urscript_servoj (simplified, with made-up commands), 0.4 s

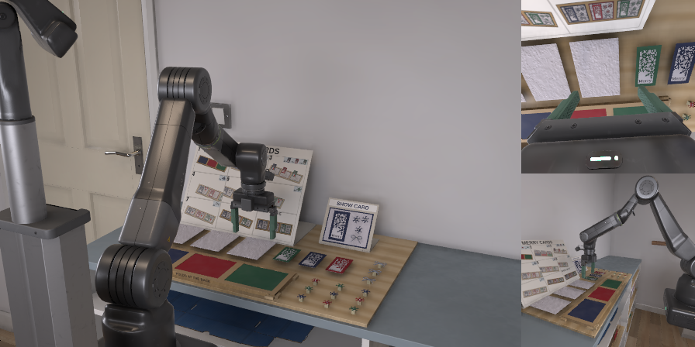R joints -10 48 74 0 59 10, 629 34 88, 0 0 -100, 1 -100 0, 109. Torso joints 486. Base. Camera -761 -711 756, 85 44 -30, 46 -89 -2
servoj([-0.1735, 0.8322, 1.2873, -0.0006, 1.0249, 0.1662])
rq_move(2)
set_torso([0.486])
set_base([0.000, 0.000, 0.0000])

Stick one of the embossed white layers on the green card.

servoj([-0.2059, 0.9218, 1.2123, 0.0007, 1.0072, 0.1934])
set_base([0.000, 0.000, -0.0001])
